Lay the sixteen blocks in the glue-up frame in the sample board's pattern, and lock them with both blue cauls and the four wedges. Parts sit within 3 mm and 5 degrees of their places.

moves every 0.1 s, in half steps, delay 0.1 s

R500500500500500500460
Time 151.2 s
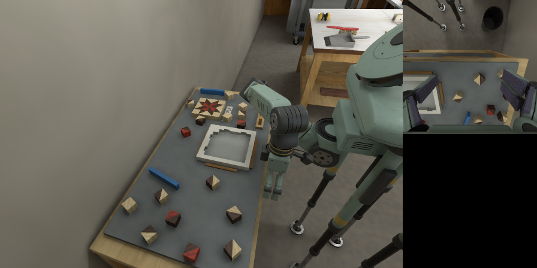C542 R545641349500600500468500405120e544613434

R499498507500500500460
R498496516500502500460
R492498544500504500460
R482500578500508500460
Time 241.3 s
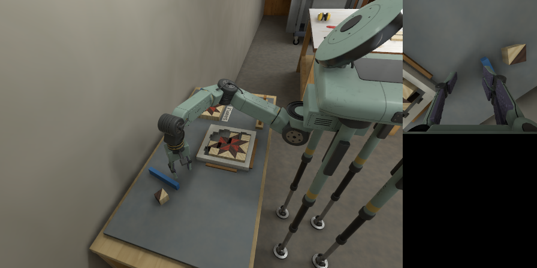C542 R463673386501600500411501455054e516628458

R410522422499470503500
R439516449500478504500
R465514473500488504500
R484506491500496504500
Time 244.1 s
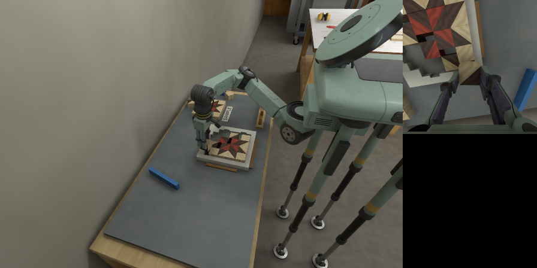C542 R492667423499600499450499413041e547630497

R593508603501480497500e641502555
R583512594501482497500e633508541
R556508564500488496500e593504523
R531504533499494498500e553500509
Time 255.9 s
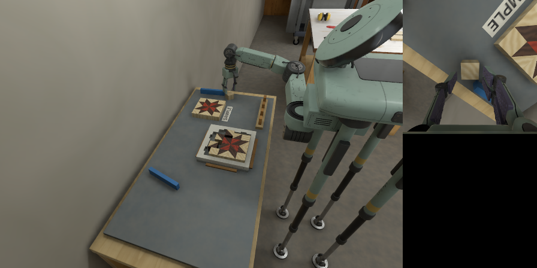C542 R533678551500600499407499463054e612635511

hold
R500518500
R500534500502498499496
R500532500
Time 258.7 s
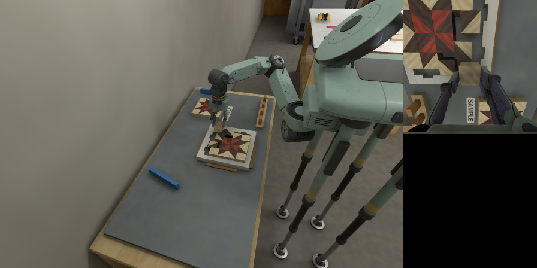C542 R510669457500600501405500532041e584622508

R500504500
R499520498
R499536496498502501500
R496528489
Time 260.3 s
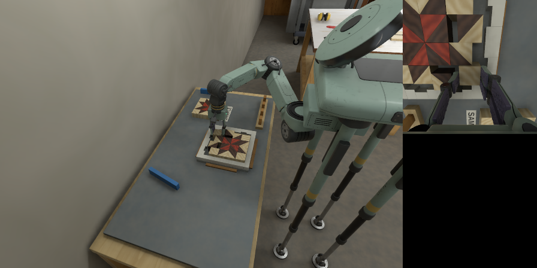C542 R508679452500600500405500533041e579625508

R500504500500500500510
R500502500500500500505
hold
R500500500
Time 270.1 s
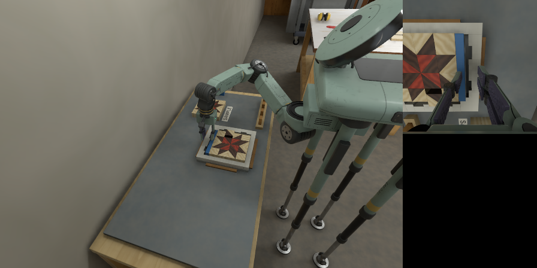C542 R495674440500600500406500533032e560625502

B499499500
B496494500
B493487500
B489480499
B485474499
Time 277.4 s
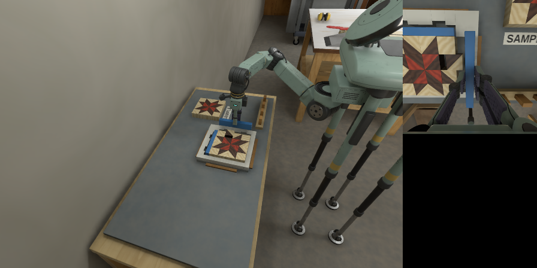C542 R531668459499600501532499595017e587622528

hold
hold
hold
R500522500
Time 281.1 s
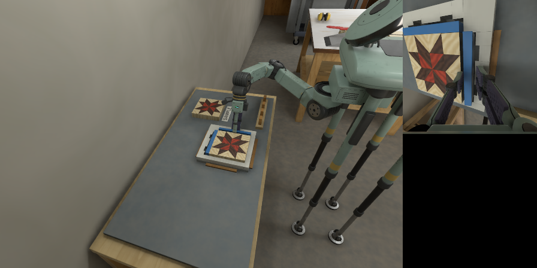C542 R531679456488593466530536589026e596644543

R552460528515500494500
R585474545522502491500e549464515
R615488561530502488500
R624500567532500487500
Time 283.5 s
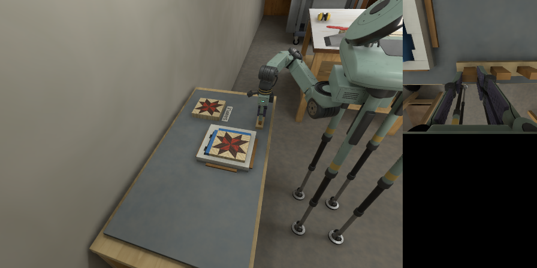C542 R568677477500600500534500594029e621632549

R449418482
R414432468496500501500
R386458458494498502500
R370486455493498503500
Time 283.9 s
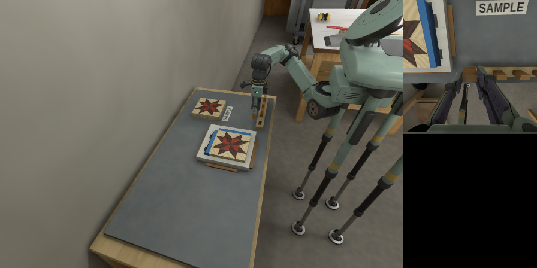C542 R558662473500600498534502594029e611624543

R365498455491498506500
R365502453491500506500
R366502451493500505500e406510437
R364506451493500505500e408516432
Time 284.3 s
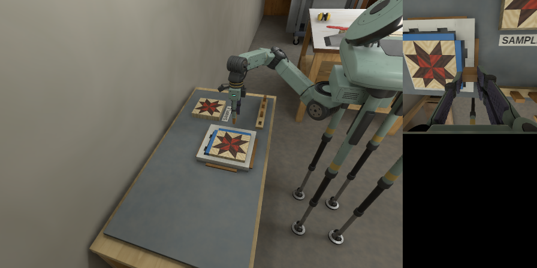C542 R527660462499600492533508594029e591622531

R374514456494498507500
R399522463494498507500
R429528475
R461524488
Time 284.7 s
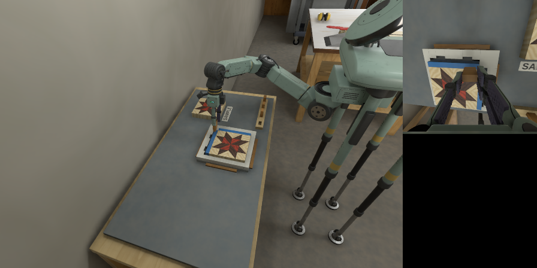C542 R503663453497599487531513594029e573626517

R485516495499502503500
hold
hold
hold
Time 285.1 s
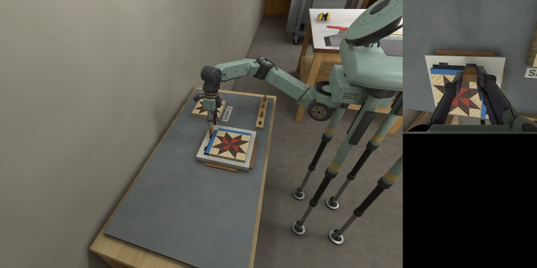C542 R500665452496599487532514594029e571627515

R497518499
R497534499
R500532500
R501516502
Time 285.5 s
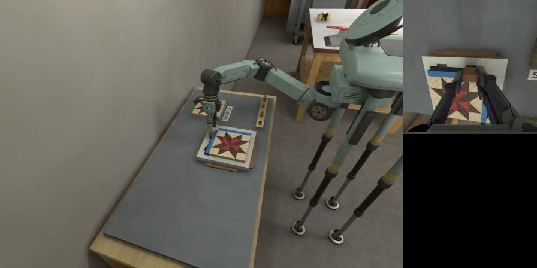C542 R500670452496599487532514594029e570629515

R501506502
R501504502
R500506500506500498500
R499508496511500496500
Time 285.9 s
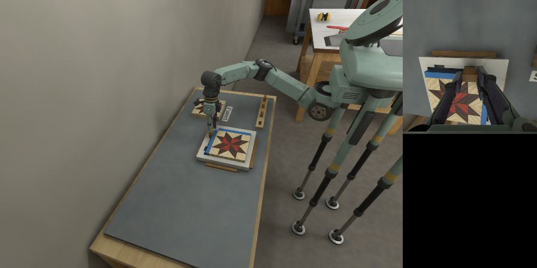C542 R500671452496599487532514594029e571630516

R499514492515500494500
R496518491517500495500
R497518493514500497500
R499516496
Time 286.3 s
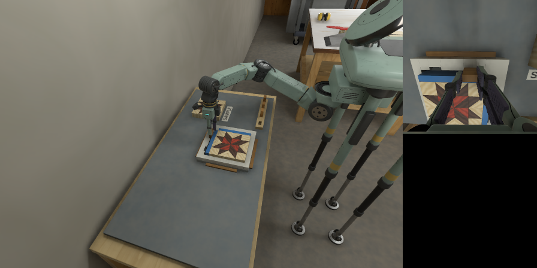C542 R499674450500600496532503595029e567629511

R500510500502500499500
R500502500
hold
hold
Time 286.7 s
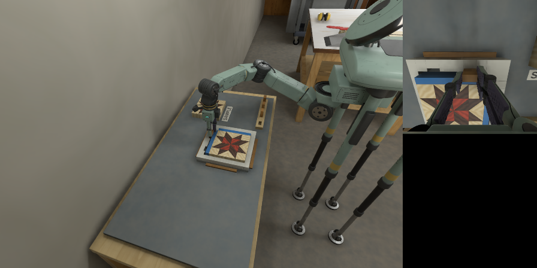C542 R499676450500600500532500595029e566629509

R500500500500500500510
R500500500500500500509
hold
hold
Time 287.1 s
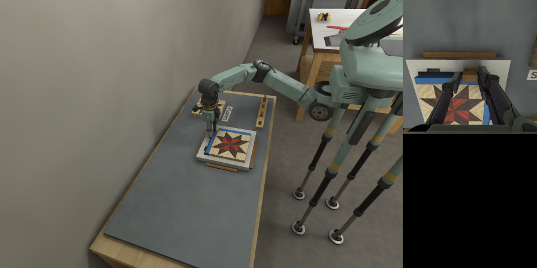C542 R499676450500600500532500595038e566629509

R500488500
R500464500
R509454507500500500505
R526466517
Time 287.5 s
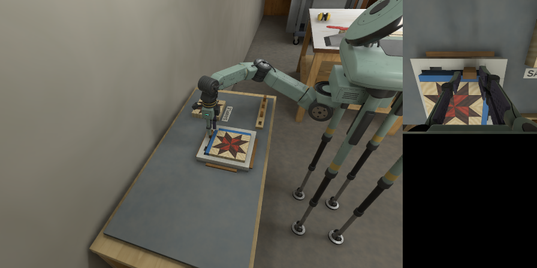C542 R499671450500600500532500595038e567627508

R552484539
R584494563
R608498580
R619500586e602504597
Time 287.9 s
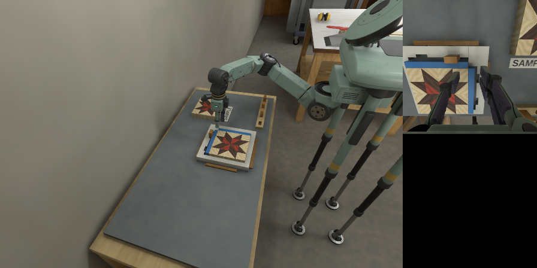C542 R513668460500600500532500595043e575624518

R621500587e612510591
R623500591499502498500e622514583
R624500593e629520573
R619500588e630526560
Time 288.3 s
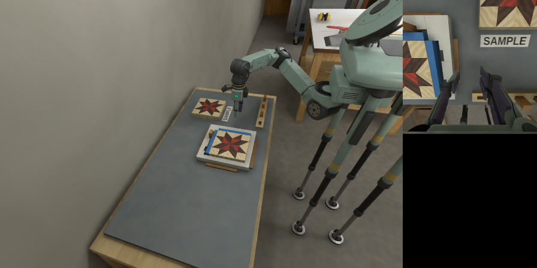C542 R535668477499600500533501594043e600625538

R623506591e641532551
R625510590e659512531
R616514585501502497500e662504512
R609518579e664498494
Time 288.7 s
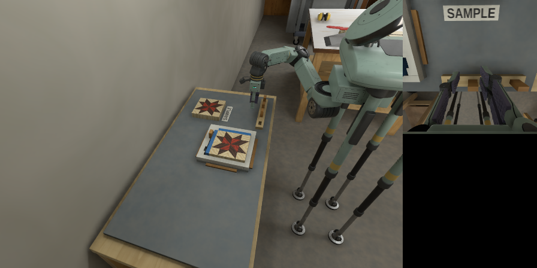C542 R563669498499600500533501594043e630630549

R588518564e629510489
R554512538
R525508518
hold
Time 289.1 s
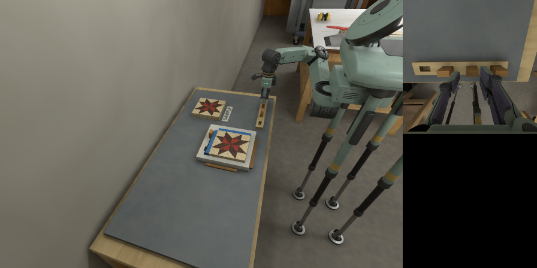C542 R579672509499600500534500594043e657633549

hold
hold
R500520500
R501538502499500498496
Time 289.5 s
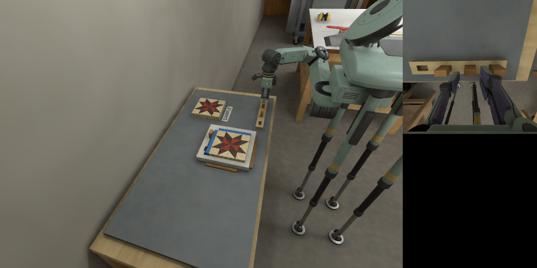C542 R579673510500600500534500594043e658633548

R501534502
R500520500500500500478
hold
hold
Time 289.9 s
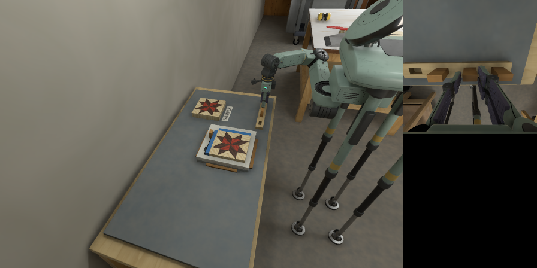C542 R579679510501600500534500594035e658636549

hold
R497474499500498500500
R494446496500494500500
R475420480498482501500
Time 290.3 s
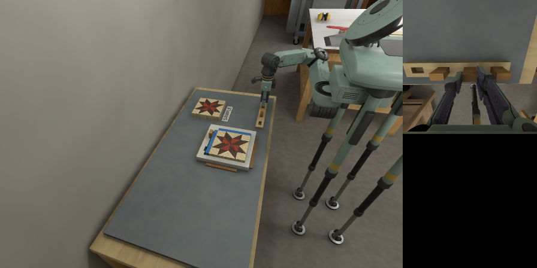C542 R579675510500600500533500594029e658635549

R450412462497464499500
R421432437496442500500
R398460418494424500500
R386484410493414499500
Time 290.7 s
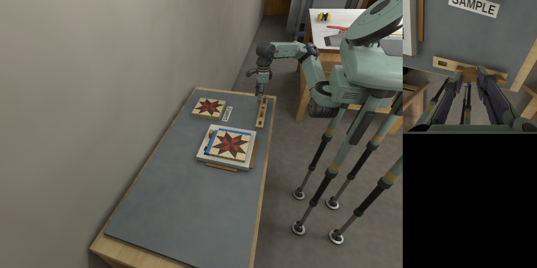C542 R570661502501600498509502600029e642627549

R383496407493414499500
R385500406491414499500e343500453
R385502408493414499500e359492438
R384508409495414498500e357502424
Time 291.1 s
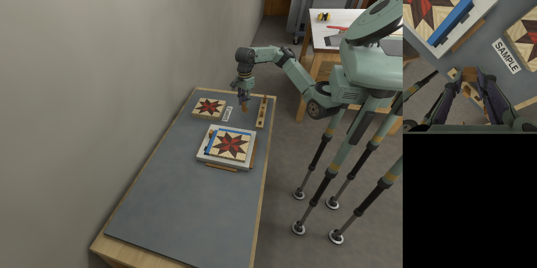C542 R543658480507600494442509581029e607627542

R389518413495418498500e368516418
R408528427495430498500e397516425
R433534447497450499500e437498441
R462528470498472501500e469494467
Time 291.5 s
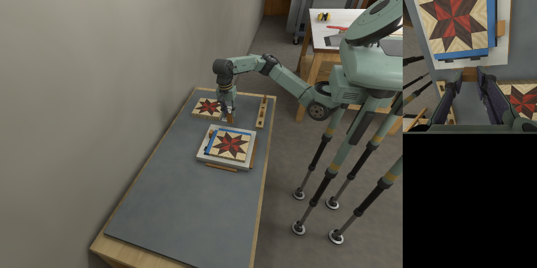C542 R522662464513599496409514540029e580628526

R485518489501488502500
hold
hold
hold
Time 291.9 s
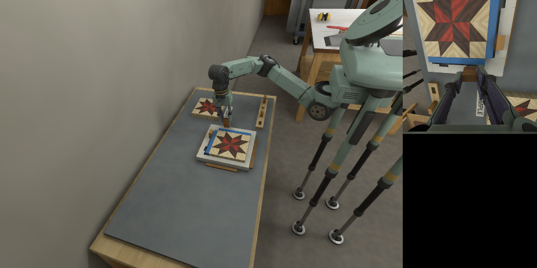C542 R519665461513599497406513532029e576627521

R499518498
R499534498497500499500
R497530499
R498516501
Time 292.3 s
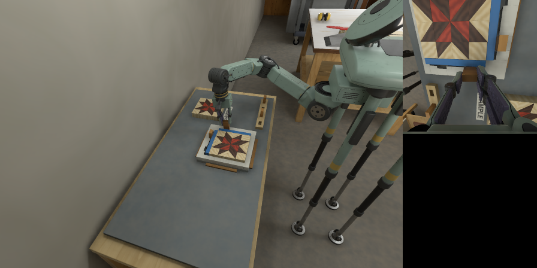C542 R519670461514599496406514532029e576629522

R498506501
R497504499501500502500
R499506498502500506500
R504510499504500511500
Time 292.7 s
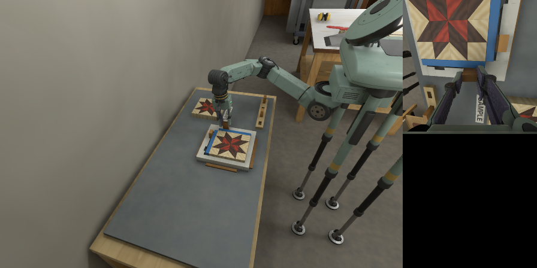C542 R518671461513599496406514532029e576630522

R506514498506500515500
R507518497505500517500
R506520498503502514500
R504518499
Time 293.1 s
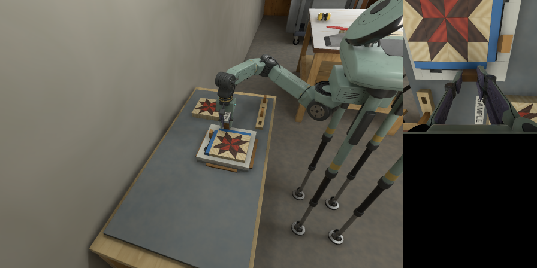C542 R520674460502600500405502532029e578630525

R502510499501500502500
R500502500
hold
hold
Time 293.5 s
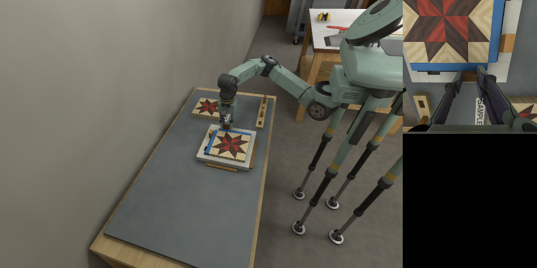C542 R520676460500600500405500533029e580630526

R500502500500500500510
R500502500500500500509
hold
hold
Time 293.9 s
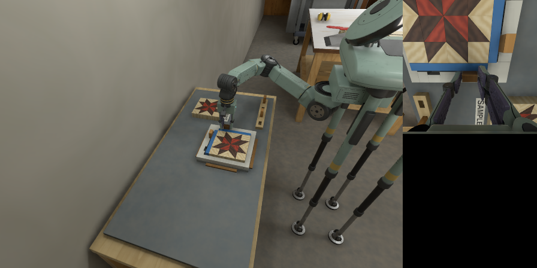C542 R520676460500600500405500533038e579630526

R500486500
R500464500
R507456506500494500505
R518466519500488500500
